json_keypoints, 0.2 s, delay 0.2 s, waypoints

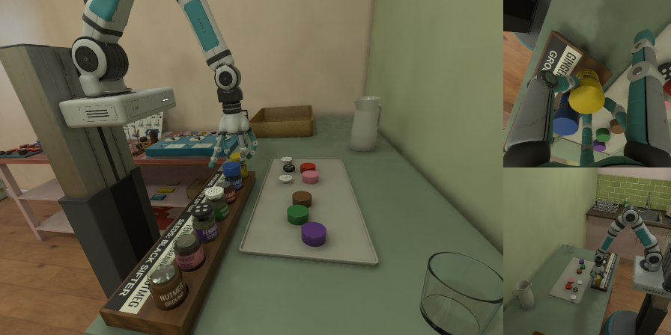R 450 22 116, 0 0 -100, 93 -37 0, 55, tips 0 -34 146, 100 -32 140, 20 29 147, -22 30 147, -99 -32 140. Base. Camera 646 -690 390, -19 90 -40, 98 17 -9
{"arm": {"points": [450.0, 22.4, 236.2, 415.6, 36.0, 116.1, 485.1, 8.0, 116.4], "thumb": [0.0, -34.2, 146.3], "index": [99.6, -32.2, 140.3], "middle": [20.3, 29.0, 146.6], "ring": [-21.5, 29.7, 146.7], "little": [-99.4, -32.1, 140.4]}, "base": [0.0, 0.0, 0.000]}

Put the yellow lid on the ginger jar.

{"arm": {"points": [451.0, 21.8, 239.3, 415.4, 36.2, 119.4, 486.4, 7.3, 119.3], "thumb": [0.0, -34.7, 146.3], "index": [99.1, -32.7, 140.8], "middle": [21.3, 30.0, 146.6], "ring": [-22.5, 30.7, 146.7], "little": [-100.6, -32.8, 139.7]}, "base": [-0.3, -0.3, 0.000]}
